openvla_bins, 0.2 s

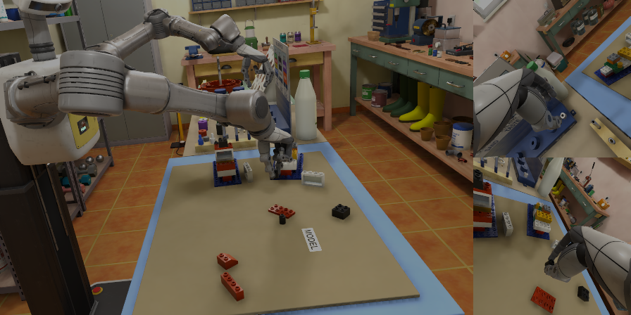R 102 37 1025, 9 92 37, 64 -34 69, 2, tips 16 38 134, 18 65 135, 7 48 67, -11 47 60. L 78 -277 1446, 9 92 37, -98 2 19, 44, tips 14 -21 134, 26 -81 135, 7 -81 135, -11 -44 71. Base. Camera 520, -9 -92 -37

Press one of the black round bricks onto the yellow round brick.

133 109 162 128 128 128 0 128 128 128 128 128 128 128 128 128 128 128 128 128 128 128 128 128 128 108 128 128 128 128 128 128 128 128 128 128 128 128 128 128 128
